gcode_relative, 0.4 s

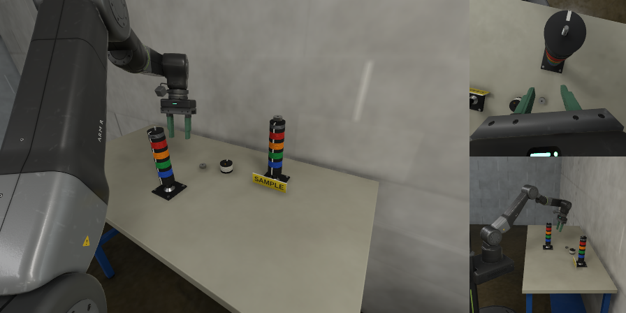R 682 -69 181, -23 10 -97, 38 93 0, 52. Camera -37 -194 481, 87 -8 -49, -11 -99 -4

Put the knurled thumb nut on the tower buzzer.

G91 G1 X37.2 Y-39.6 Z-74.8 A-3.6 B-8.3 C2.0 S51.8
